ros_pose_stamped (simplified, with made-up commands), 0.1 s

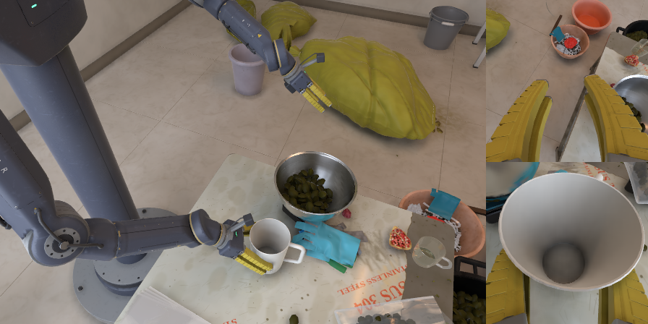R 557 -137 74, 79 15 -59, 19 -98 0, 100. L 707 320 287, 72 1 -69, 20 -96 19, 51. Camera 547 -622 979, -8 67 -73, 99 12 0
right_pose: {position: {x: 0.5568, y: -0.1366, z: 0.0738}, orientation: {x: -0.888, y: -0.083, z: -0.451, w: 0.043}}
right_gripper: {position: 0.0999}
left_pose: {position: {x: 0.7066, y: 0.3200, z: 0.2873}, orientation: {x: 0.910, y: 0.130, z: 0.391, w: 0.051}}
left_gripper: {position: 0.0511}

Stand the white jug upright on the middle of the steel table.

right_pose: {position: {x: 0.5642, y: -0.1420, z: 0.0932}, orientation: {x: -0.888, y: -0.081, z: -0.451, w: 0.042}}
right_gripper: {position: 0.0903}
left_pose: {position: {x: 0.7067, y: 0.3199, z: 0.2873}, orientation: {x: 0.910, y: 0.129, z: 0.391, w: 0.051}}
left_gripper: {position: 0.0503}
